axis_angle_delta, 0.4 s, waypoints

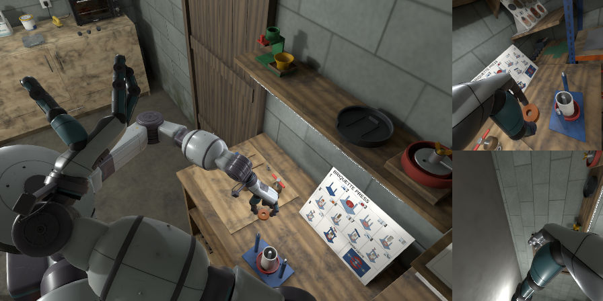R 231 -14 1047, 1 80 60, 100 2 -5, 119, tips 21 -14 152, 30 130 154, 6 130 155. L 693 9 230, -5 -7 -100, -80 61 0, 27, tips 21 -25 153, 22 -90 155, 9 -55 79. Base. Camera 249 -516 1331, 31 61 -73, 89 -46 -1

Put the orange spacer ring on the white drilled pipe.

right position: 0.0 0.0 0.0; thumb: 0.0 0.0 0.0
left position: -3.0 -9.5 -1.2; rotation: -0.01 -0.01 1.00 3.8; gripper: 1.1; thumb: 0.0 -0.9 -0.1; index: 0.1 0.9 -0.1; middle: 0.0 0.0 0.0
base: 0.0 0.0 0.0
